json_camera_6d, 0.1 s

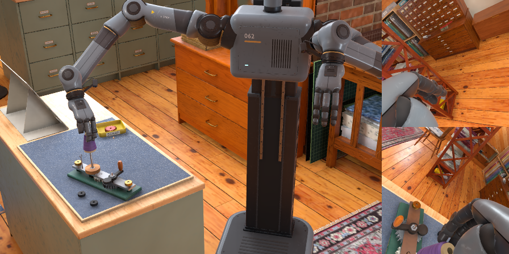R -367 29 1933, 1 89 45, 46 40 -79, 25, tips 18 25 123, 25 66 124, 6 67 125, -14 43 57. L 371 -44 1520, 4 89 45, 28 -44 85, 96, tips 17 13 122, 29 -106 123, 6 -107 125, -18 -107 121. Base. Camera 1094, -3 -89 -45
{"right": {"position": [-0.367, 0.029, 1.933], "rotation": [0.887, -0.217, 0.407, 0.461, 0.397, -0.794], "gripper": 0.025, "thumb": [0.018, 0.025, 0.123], "index": [0.025, 0.066, 0.124], "middle": [0.006, 0.067, 0.125], "ring": [-0.014, 0.043, 0.057]}, "left": {"position": [0.371, -0.044, 1.520], "rotation": [-0.959, -0.093, 0.267, 0.280, -0.445, 0.851], "gripper": 0.096, "thumb": [0.017, 0.013, 0.122], "index": [0.029, -0.106, 0.123], "middle": [0.006, -0.107, 0.125], "ring": [-0.018, -0.107, 0.121]}, "base": [0.000, 0.000, 0.000]}

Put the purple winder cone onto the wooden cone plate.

{"right": {"position": [-0.367, 0.033, 1.935], "rotation": [0.888, -0.216, 0.407, 0.460, 0.397, -0.794], "gripper": 0.011, "thumb": [0.019, 0.037, 0.120], "index": [0.024, 0.060, 0.123], "middle": [0.006, 0.061, 0.122], "ring": [-0.013, 0.043, 0.057]}, "left": {"position": [0.371, -0.044, 1.520], "rotation": [-0.959, -0.093, 0.267, 0.280, -0.445, 0.851], "gripper": 0.096, "thumb": [0.017, 0.013, 0.122], "index": [0.029, -0.106, 0.123], "middle": [0.006, -0.107, 0.125], "ring": [-0.018, -0.107, 0.121]}, "base": [0.000, 0.000, 0.000]}
